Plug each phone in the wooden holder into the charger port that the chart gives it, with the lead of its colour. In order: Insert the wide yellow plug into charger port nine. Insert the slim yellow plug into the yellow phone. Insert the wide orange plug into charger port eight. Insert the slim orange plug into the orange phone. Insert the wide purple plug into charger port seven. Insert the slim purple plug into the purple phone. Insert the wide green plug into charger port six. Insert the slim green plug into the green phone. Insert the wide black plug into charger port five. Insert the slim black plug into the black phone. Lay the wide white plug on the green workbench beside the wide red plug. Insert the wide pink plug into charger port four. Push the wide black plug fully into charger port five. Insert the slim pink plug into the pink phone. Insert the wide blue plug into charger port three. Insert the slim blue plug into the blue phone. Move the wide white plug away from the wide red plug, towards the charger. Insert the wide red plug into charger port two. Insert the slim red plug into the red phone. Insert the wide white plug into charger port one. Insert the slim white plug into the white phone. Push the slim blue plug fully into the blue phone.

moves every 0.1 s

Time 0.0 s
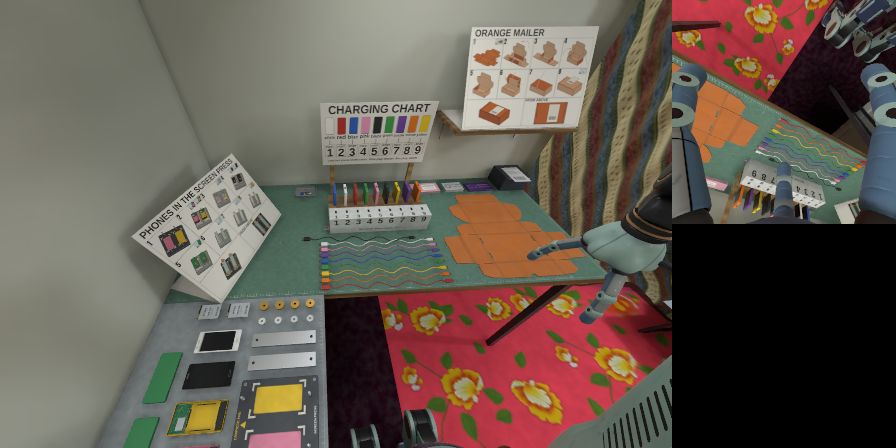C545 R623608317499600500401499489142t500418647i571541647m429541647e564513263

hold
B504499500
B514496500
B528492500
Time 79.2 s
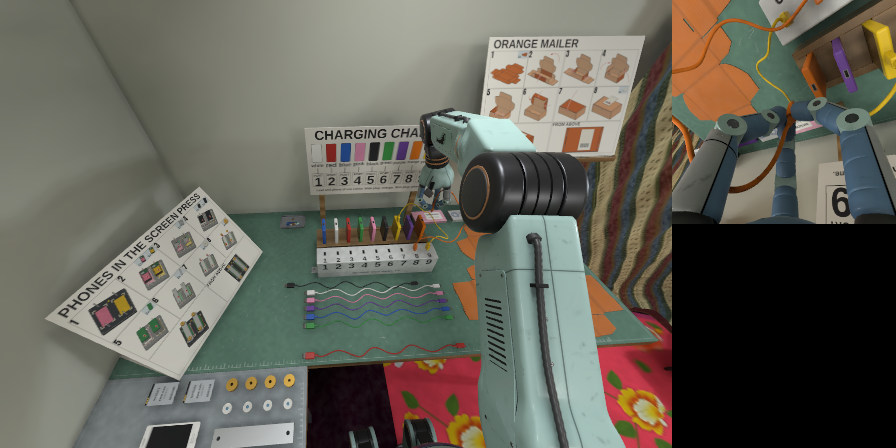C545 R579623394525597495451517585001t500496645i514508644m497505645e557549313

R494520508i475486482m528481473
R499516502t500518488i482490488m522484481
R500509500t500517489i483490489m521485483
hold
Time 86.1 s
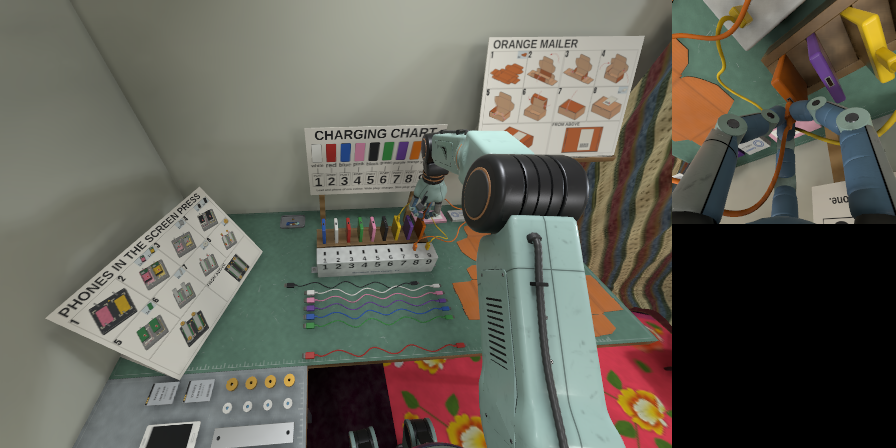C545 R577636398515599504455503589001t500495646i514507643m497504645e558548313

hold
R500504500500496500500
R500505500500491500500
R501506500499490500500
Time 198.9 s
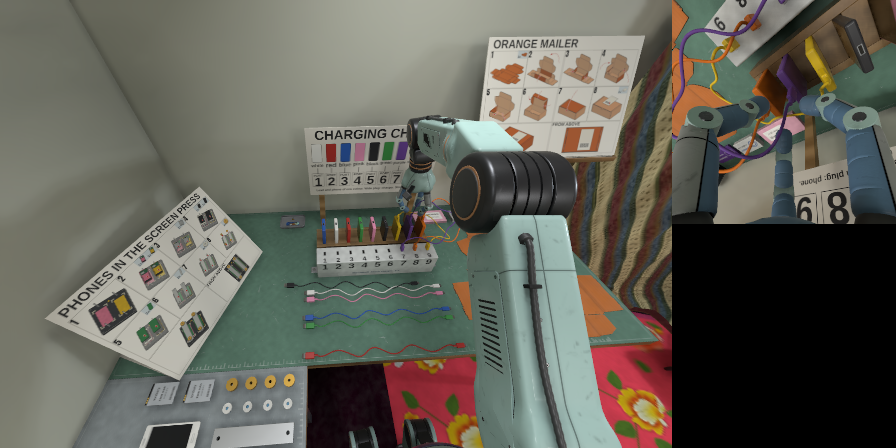C545 R565628397514599499456507589033t500476647i522513647m479512646e553547312

R486477498
R477466492500499501500
R472464483500499503500
R474476468500499503500
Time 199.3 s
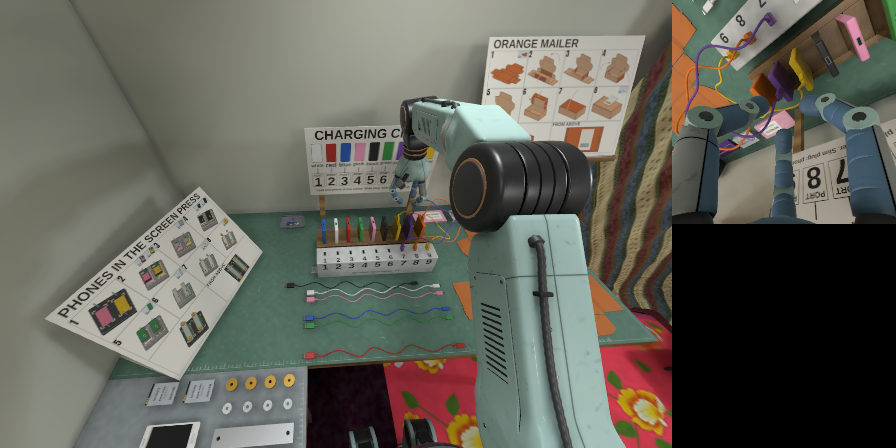C545 R557616394513599500455506589033t500476647i522513647m479512646e550540307

R478493455499498503500
R480502448499498504500
R481505446499499504500
R481506446499499504500
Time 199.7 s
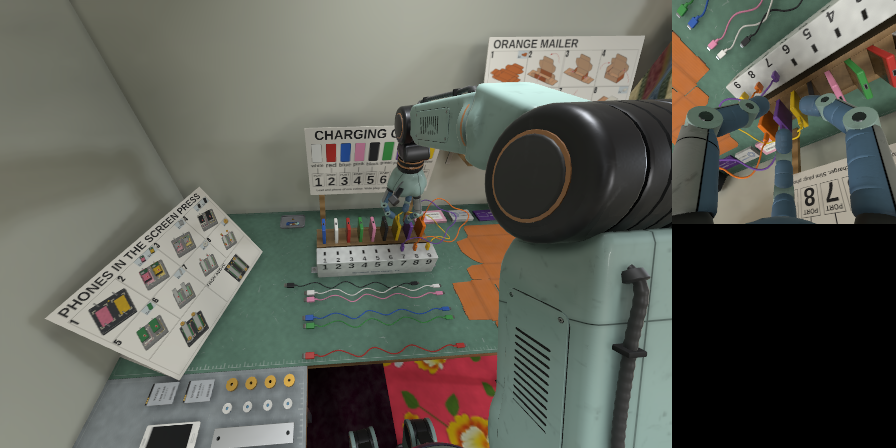C545 R546614372507600500453503588033t500476647i522513647m479512646e548525289

R481506447499498503500
R478508447499498503500
R475511451499499504500
R469516459499499504500
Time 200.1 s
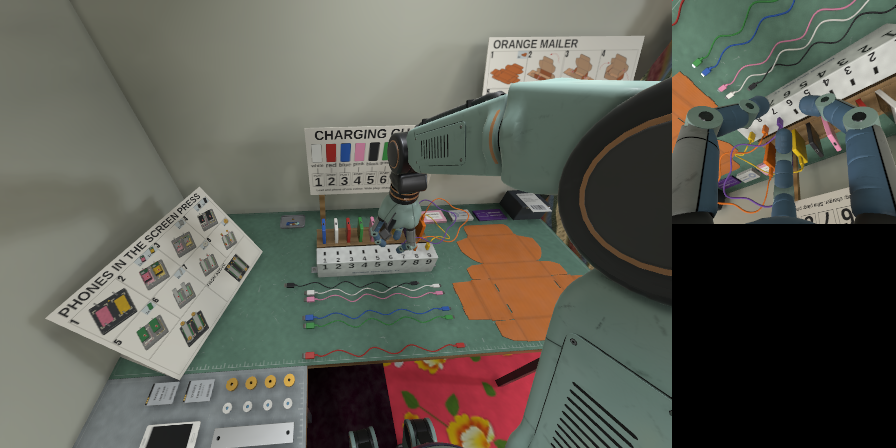C545 R536618349502600500451501587033t500476647i522513647m479512646e548516272

R462522466499498504500
R457525474499498504500
R454527479499499504500
R453528480499499504500
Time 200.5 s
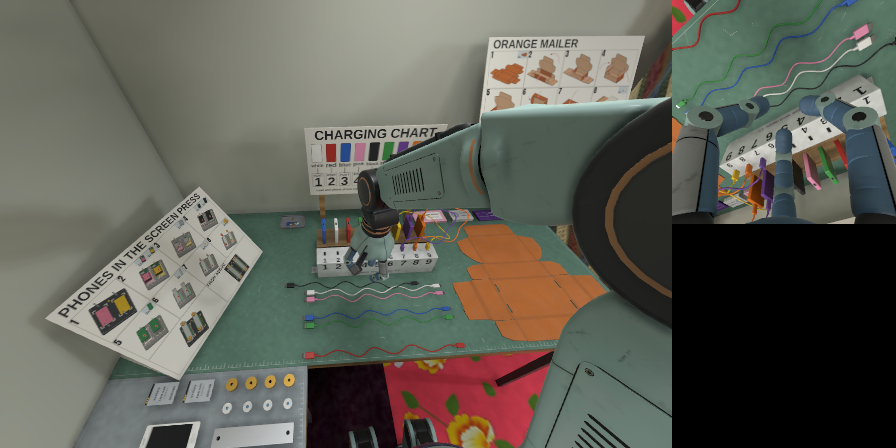C545 R521627337498600500449499586033t500476647i522513647m479512646e545515270

R454529480500498504500
R454528481500498504500
R453529480500498504500
R458534482500499504500
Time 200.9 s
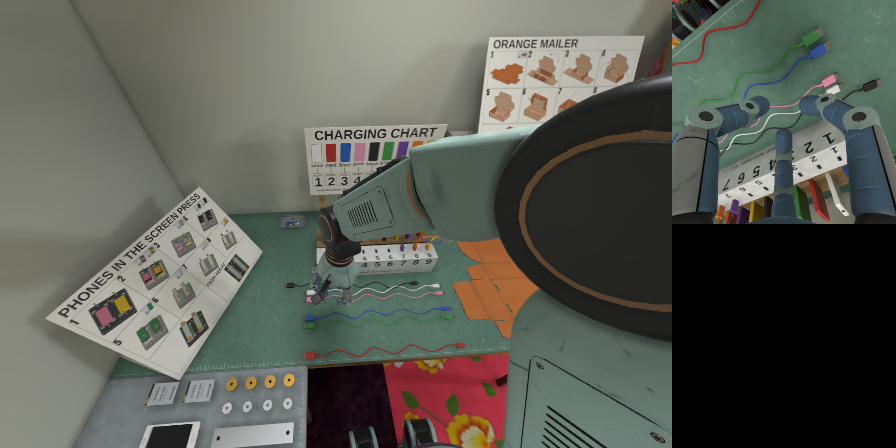C545 R498640327493600500447497584033t500476647i522513647m479512646e537518275

R465539485500499504500
R479540492
R491537498
R498530500
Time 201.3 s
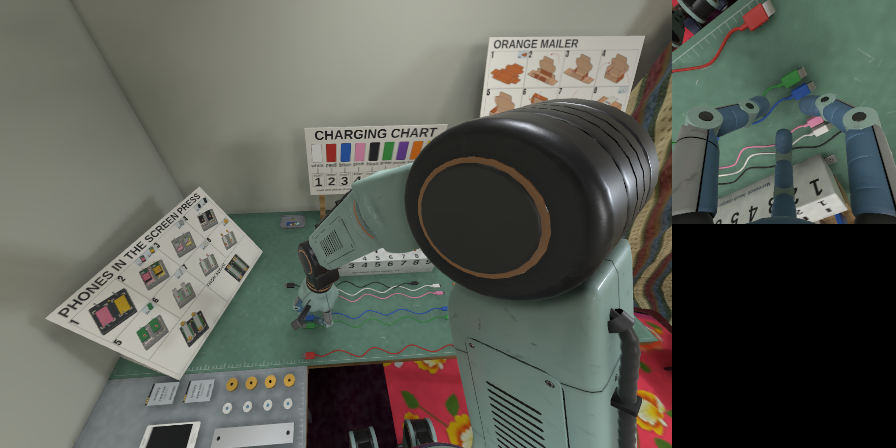C545 R488657323490600499446495584033t500476647i522513647m479512646e528525283

R500521500
R500510500
hold
R500500501
hold
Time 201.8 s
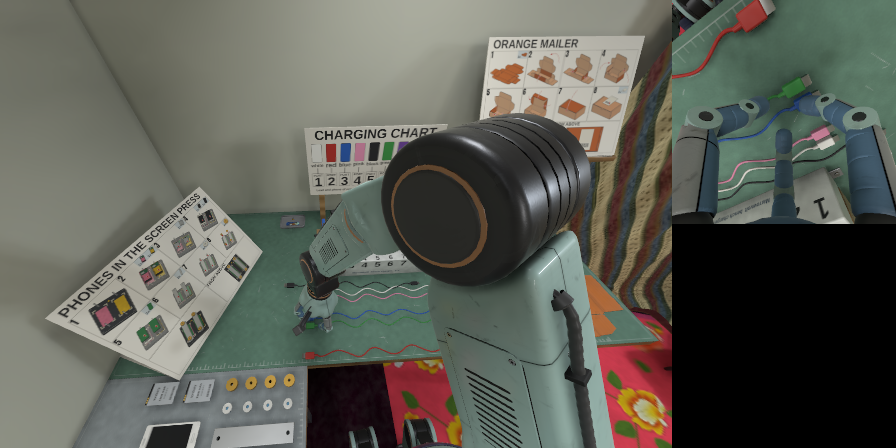C545 R488663323490599500446495584033t500476647i522513647m479512646e526528287

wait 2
Rt500504501i503502500m503498501
hold
Rt500505500i503502499
Rt500506499i504502500m504498500
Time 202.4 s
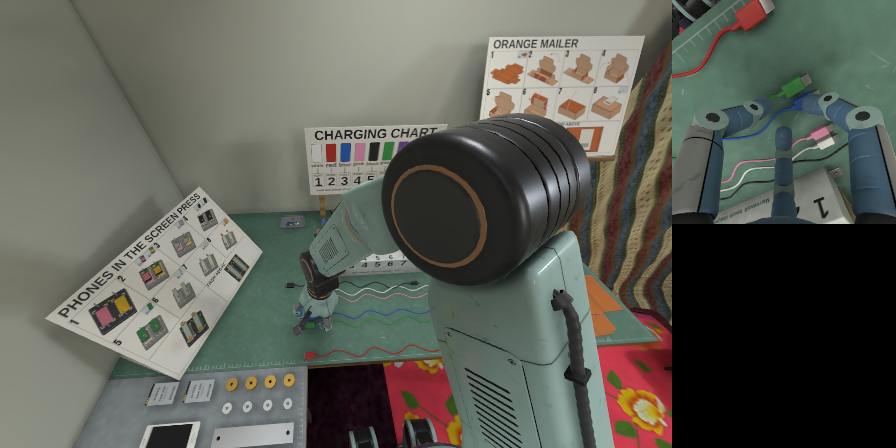C545 R488663323490599500446495584030t500480648i524514647m481511647e526528287

Ri504502500m504498500
Ri505502500m505498499
Rm503498499
Ri502501500
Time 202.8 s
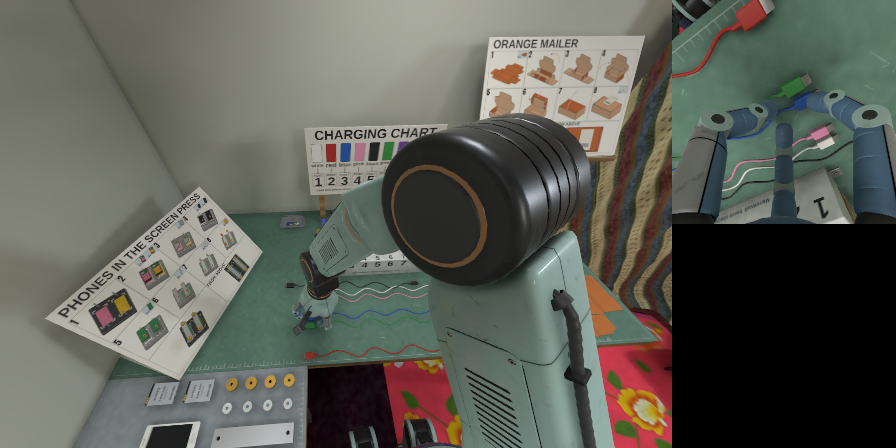C545 R488663323490599500446495584027t500484647i529516647m486509647e526528287

Rm501499500
hold
hold
R501507496500503501500
R502513493500505501500
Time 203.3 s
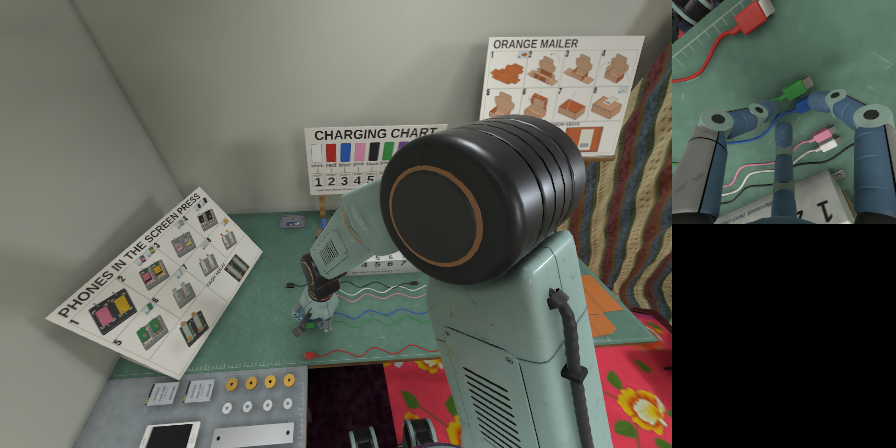C545 R489665322489599500449494586027t500484647i529517647m487508647e525528287

R502515494500504501500
R501514497
R500511499500501500500
R499507500
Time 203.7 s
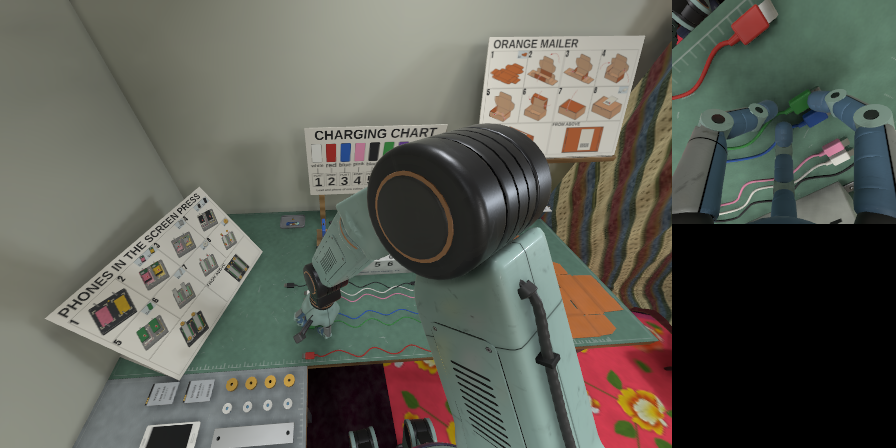C545 R489670321489599500451494587027t500484647i529516646m487508647e523531290

R498504500
R498503500
R498503500
R497503500
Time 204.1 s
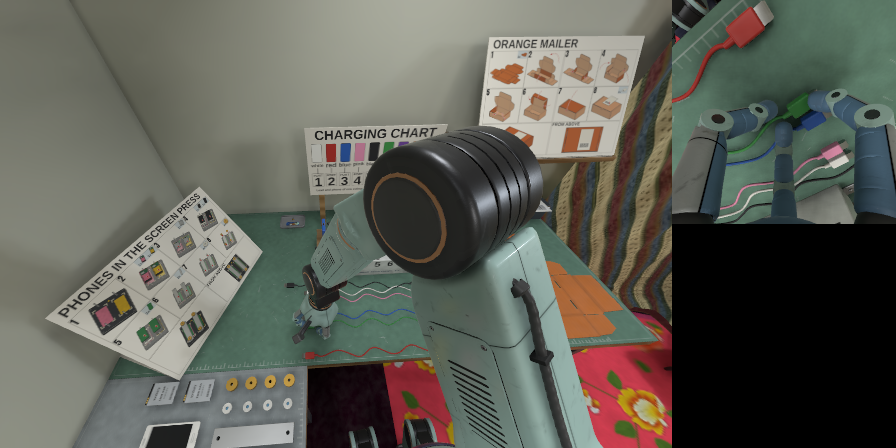C545 R488671321488599500451494587027t500484647i530517646m487507647e523532290

hold
hold
Rm500501499
Rm501501499
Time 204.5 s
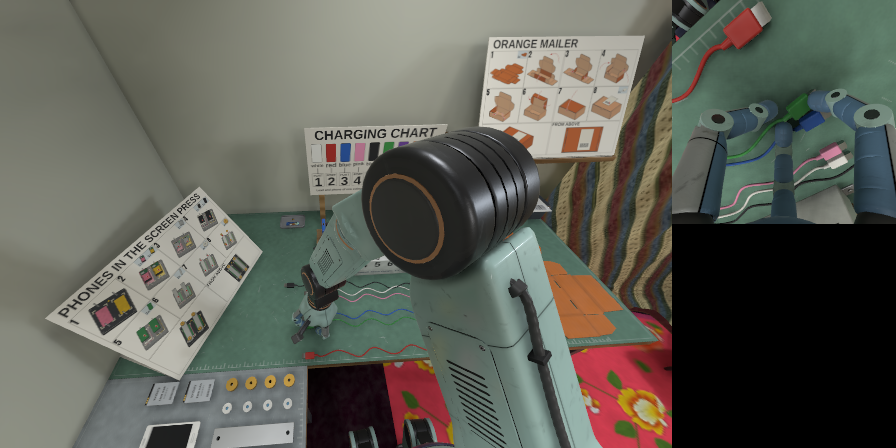C545 R487671321488599500451494587027t500484647i530516646m487507647e522532290

Rt500505500m504499500
Rm503498500
Rm503498500
Rt500501501m504497499
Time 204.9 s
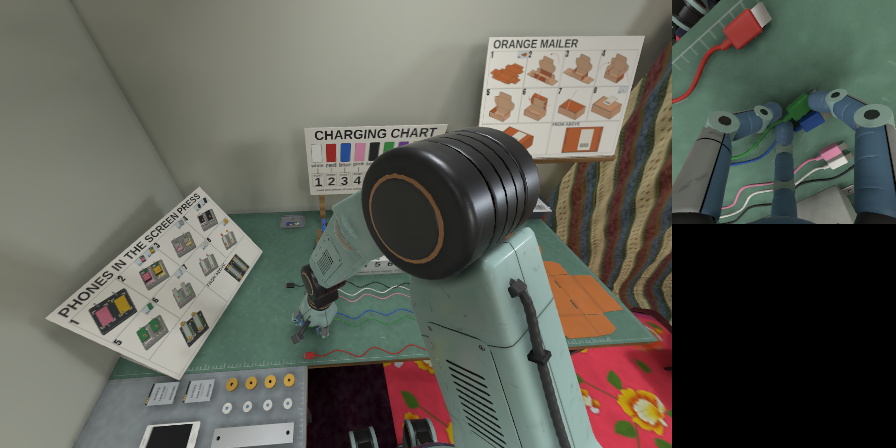C545 R487671321489599500451494587022t500489647i529517646m490506646e522532290

Ri501501501m504497499
Ri501502501m504497499
Rt500499501m505497498
Rt500498501i499502500m506496497
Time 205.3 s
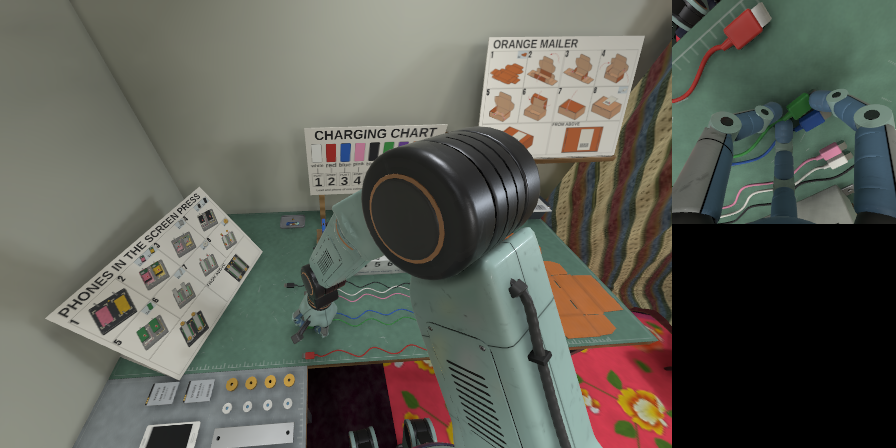C545 R487670321489599500451494587021t500489647i530518647m492505646e522532290

Rm507496496
Ri499502500
Rt500498501m507496496
hold
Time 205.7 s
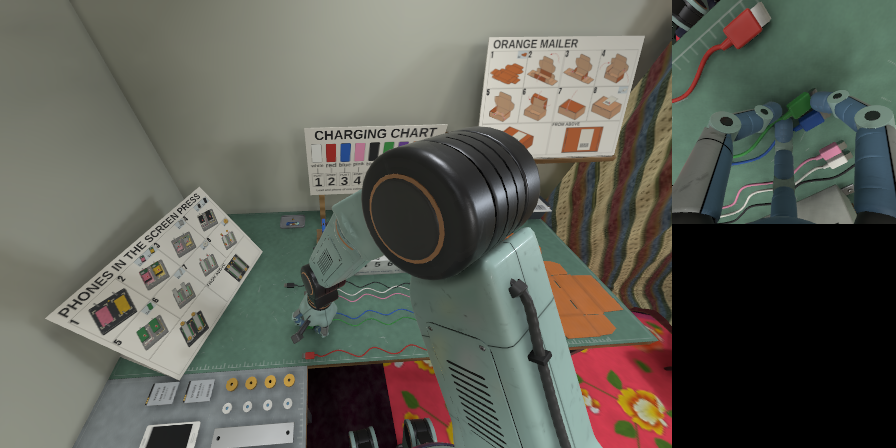C545 R487670321489599500451494587019t500489647i530519647m494503645e522532290

hold
R499502500t500507499i500498499m498502501
R498502500
R496502500m498501501
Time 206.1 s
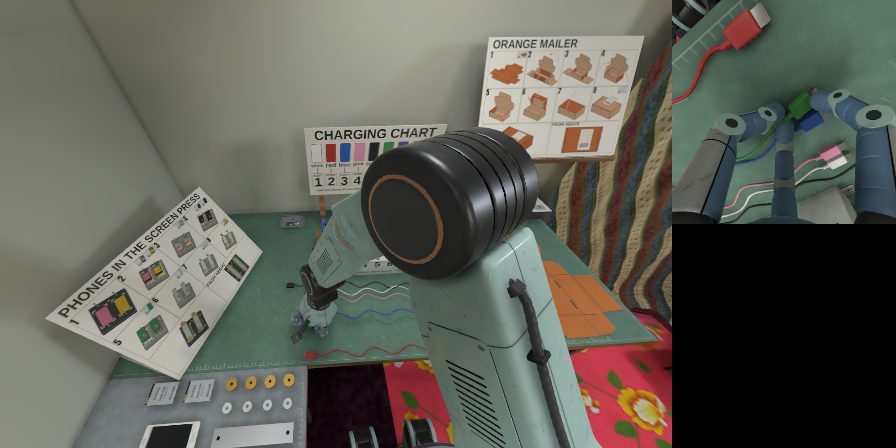C545 R487671321489599500451494587018t500493647i530518646m492506646e522532290

R496502500t500507499i500499500
R497501500
R497500500t500502499i499499500m502498499
R497500500t500506496i492495498m508494496
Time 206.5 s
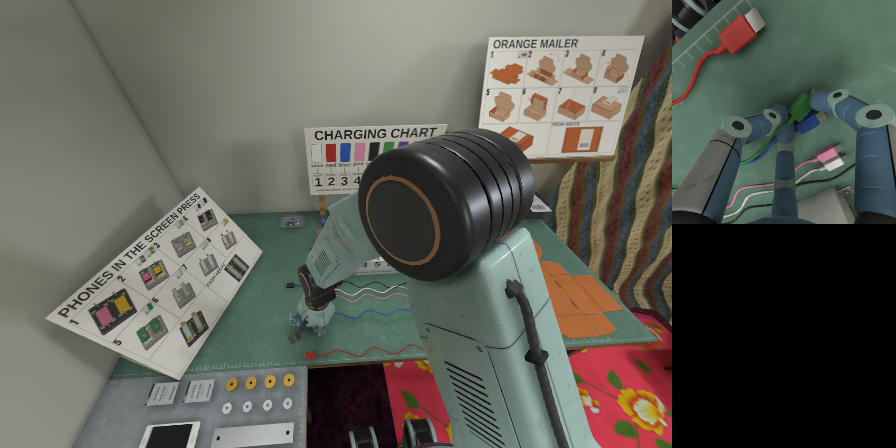C545 R486670321489599500451494587017t500496647i530518646m492506647e522532290

R498499500t500506496
R499497500
R499495500
R500492501i495496498m506495496
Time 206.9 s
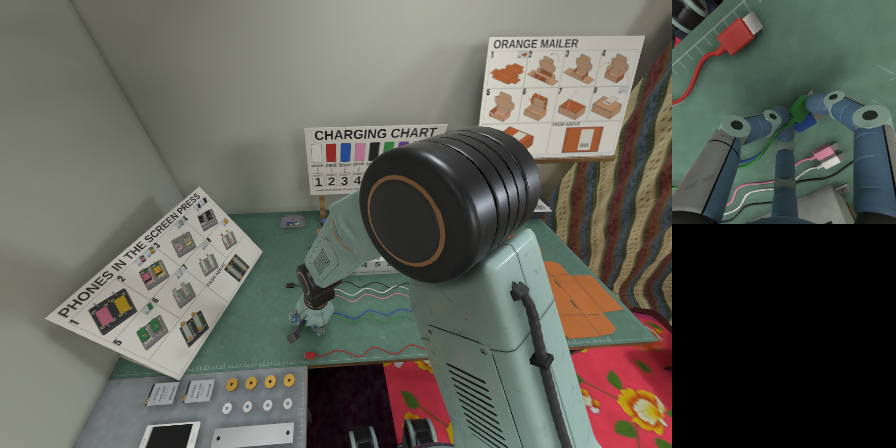C545 R485669321489599500451494587012t500497646i527516646m494505646e522531289

R500491500500500499500t500504498i496497499m505495497
R501493499499500494500
R501495500499500489500
R501496500500500483500t500505498i496497499m506495496
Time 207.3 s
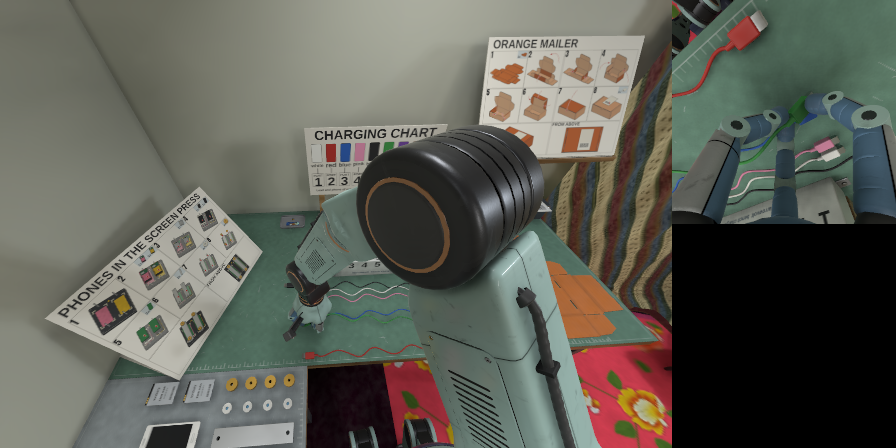C545 R486666321500600499451501587011t500497646i526516646m495505646e521530288

R502496500500500478500
R503495500500500477500t500506497i494496498m507494495
R504495500500500477500t500508496i492495497m509493494
R504496500501500477500t500509495i491494497m510492493
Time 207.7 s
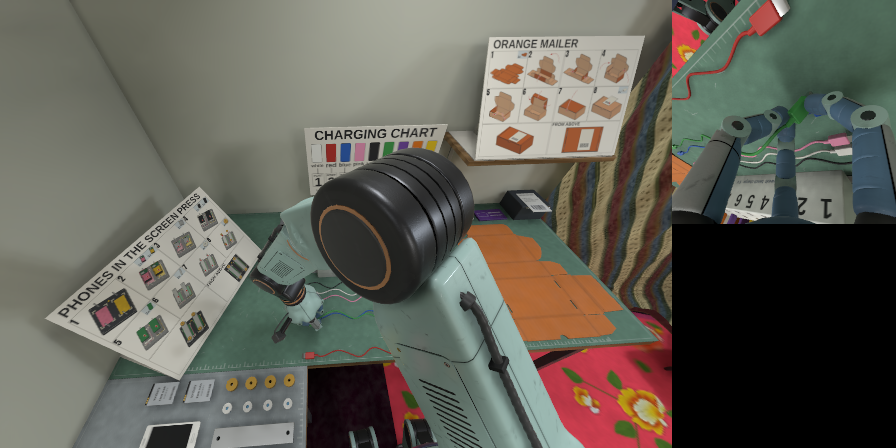C545 R488664321529596499453515587011t500497646i526515646m494506646e512535288

R504499500501500477500t500510494i490494496m512490492
R505501500500500476500t500511494i489493496m513489491
R505502500500500477500
R505502500500500481500t500509496i498498500m510490493
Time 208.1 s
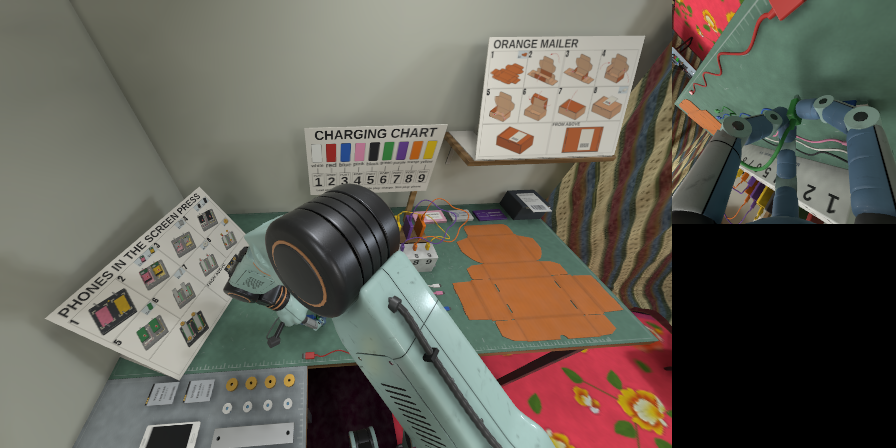C545 R492663321563578499462532587005t500498646i518511643m495507646e500546290

R504502499500500486500m511489493
R502502499500500492500t500510495i497498499m512489492
Rt500512494i495497498m514488491
R500500500500500499500i494497497m514487490
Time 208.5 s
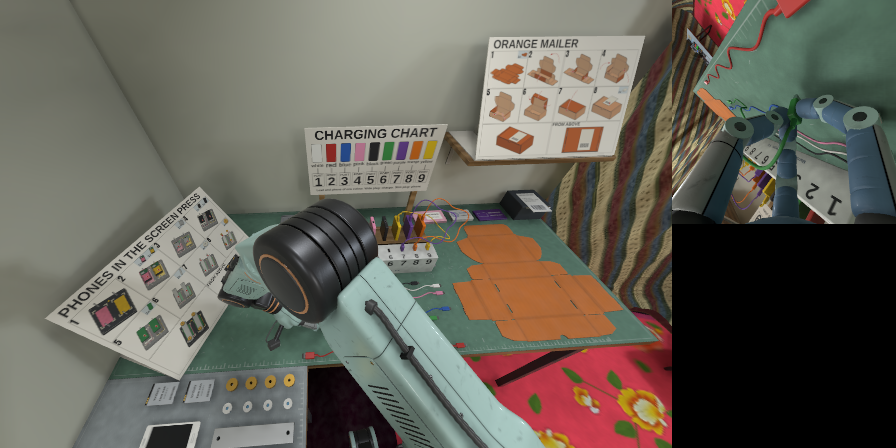C545 R493663321570571499465535587005t500499646i518511644m495508647e496552291

hold
Rm515486490
Rt500515491i491495496m518485487
R501498500t500516490i490494495m520484485
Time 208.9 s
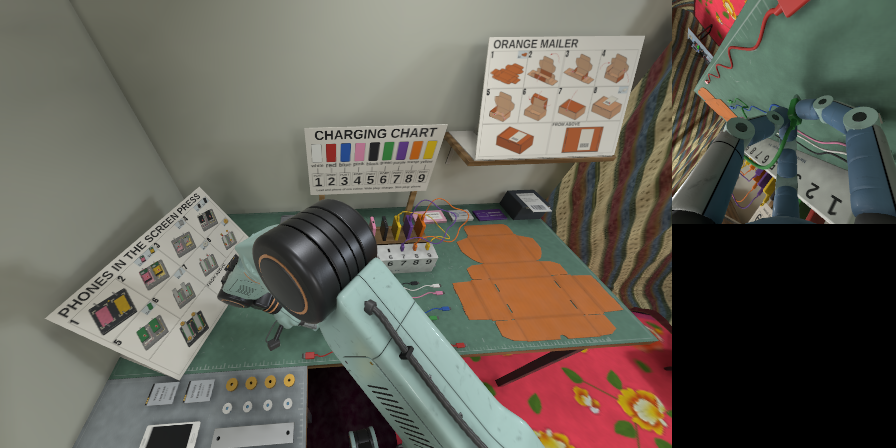C545 R493663321571571499466535587004t500499646i518511643m495508647e495552291

R501493500t500517489i489493494m521483484
R502482500500500502500t500517489i488493494m521482483
R505471500500499505500t500518489i487492493m522481482
R514458501501499509500t500519488i486492493m523481481
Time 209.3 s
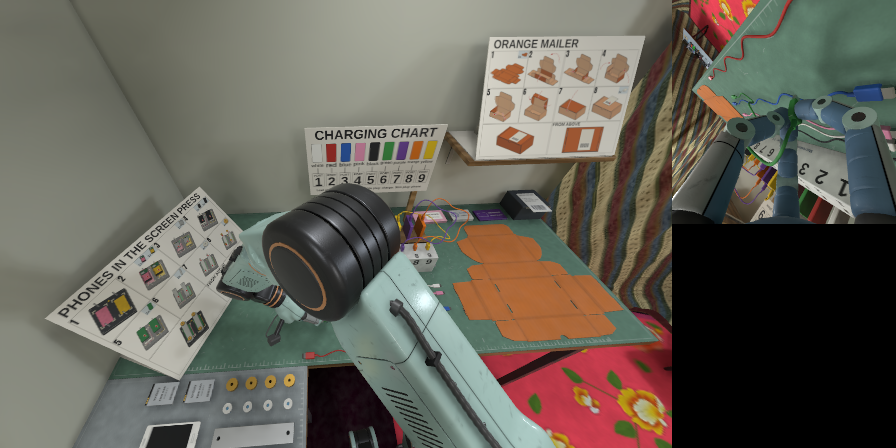C545 R495654321567574500463533587004t500500646i517510643m496509647e500546289

R522448502501499513500t500519487i485491492m524480480
R526444502500499515500t500520487i484491491m525479479
R528445502500499515500t500520486i483490490m526479478
R532449502501499515500t500521486i482490490m526478477
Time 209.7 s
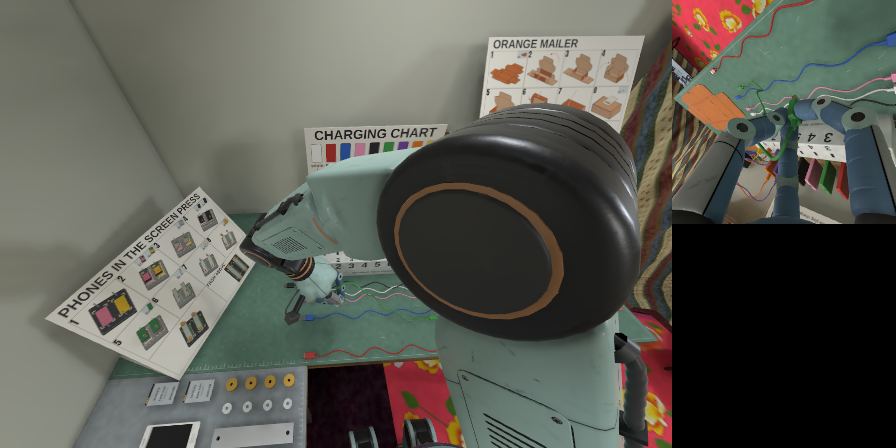C545 R506630322548588502455522586003t500500646i517510643m496509647e523523277

R538452503501499515500t500522485i481489489m527478476
R543457503501499514500t500523484i481489488m528477474
R546460503501499513500t500523483i480489487m529477473
R548461503500499510500t500524482i479488486m529476472
